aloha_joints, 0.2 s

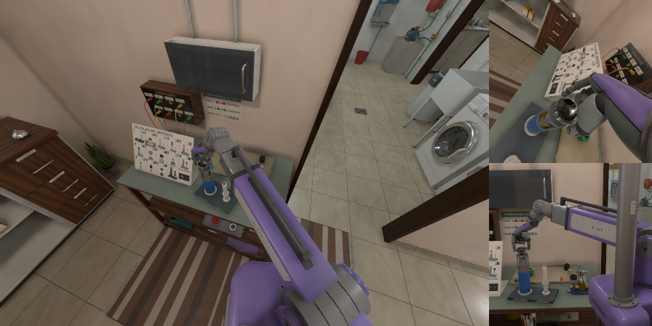R joints -34 98 70 19 -66 -32, 539 412 264, 0 0 -100, 45 89 0, 23, tips -7 17 122, 35 73 123, 5 38 90, -9 33 83, -18 34 72. Torso joints 661. Base. Head 4 49. Camera 34 178 863, 65 4 -76, 7 -100 0
[-0.592, 1.713, 0.070, 0.330, -1.149, -0.555, 0.25, -0.007, 0.017, 0.122, 0.035, 0.073, 0.123, 0.005, 0.038, 0.090, -0.009, 0.033, 0.083, -0.018, 0.034, 0.072, 0.661, 0.000, 0.000, 0.000, 0.068, 0.856]

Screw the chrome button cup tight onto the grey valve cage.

[-0.592, 1.713, 0.070, 0.330, -1.149, -0.555, 0.36, 0.007, 0.010, 0.122, 0.021, 0.080, 0.123, 0.006, 0.038, 0.090, -0.009, 0.033, 0.082, -0.018, 0.034, 0.072, 0.661, 0.000, 0.000, 0.000, 0.067, 0.856]
